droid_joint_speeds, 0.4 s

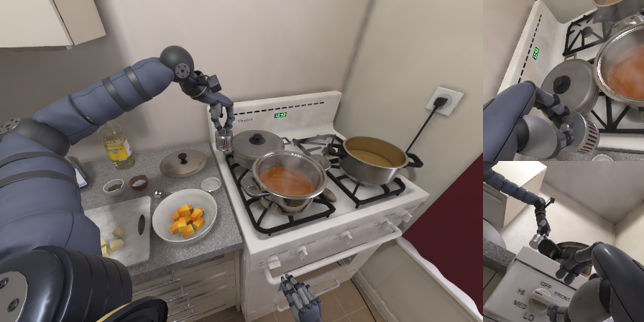R joints 21 16 -86 54 34 83 0, 382 48 821, 50 86 1, 1 -2 100, 35, tips 15 22 125, 23 72 125, 6 72 125, -10 40 66, -21 39 60. L joints 108 74 -87 103 88 -74 19, 533 371 1194, 0 -1 -100, -98 20 0, 6, tips 14 -39 124, 23 -59 125, 6 -63 125, -10 -43 56, -22 -42 51. Torso joints 749. Base. Head 32 38. Camera 124 46 1474, 67 42 -61, 53 -85 0

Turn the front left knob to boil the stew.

[0.00, 0.00, 0.00, 0.00, 0.00, 0.00, 0.00, 0.64, 0.000, 0.000, 0.000, 0.000, 0.000, 0.000, 0.000, 0.000, 0.000, 0.000, 0.000, 0.000, 0.000, 0.000, 0.000, 0.00, 0.00, 0.00, 0.00, 0.00, 0.00, 0.00, 1.00, 0.000, 0.000, 0.000, 0.000, 0.000, 0.000, 0.000, 0.000, 0.000, 0.000, 0.000, 0.000, 0.000, 0.000, 0.000, 0.000, 0.000, 0.000, 0.000, 0.00, 0.00]
